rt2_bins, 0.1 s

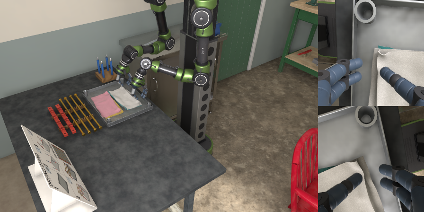R 358 -190 852, -7 0 -100, -98 21 6, 25, tips 0 -22 145, 12 21 147, -12 21 147. L 359 4 852, -7 0 -100, 100 -2 -7, 26, tips 0 22 146, 12 -21 147, -12 -21 146. Base. Camera 1122 1303 1918, -46 -65 -61, -82 58 0

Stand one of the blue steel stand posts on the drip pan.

0 133 127 134 128 126 127 190 128 128 128 128 128 128 128 128 128 133 130 133 129 127 129 190 128 129 128 128 127 128 128 127 128 128 128 128
